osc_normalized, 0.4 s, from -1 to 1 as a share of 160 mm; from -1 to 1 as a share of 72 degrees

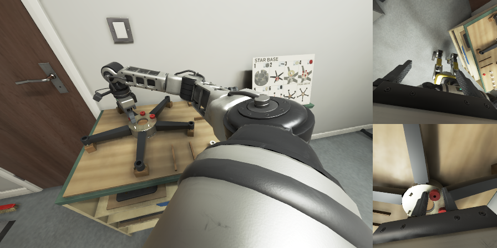R 530 -334 83, 0 0 -100, 93 -37 0, 35. L 295 235 485, 0 0 -100, 0 -100 0, 110. Base. Head -60 42. Camera 82 -72 451, 37 -64 -67, -87 -50 0

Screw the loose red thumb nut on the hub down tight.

[0.002, -0.002, -0.001, -0.001, -0.002, 0.714, 0.36, 0.000, 0.000, 0.000, 0.000, 0.000, 0.000, -1.00, 0.000, 0.000, 0.000, 0.000, 0.000]
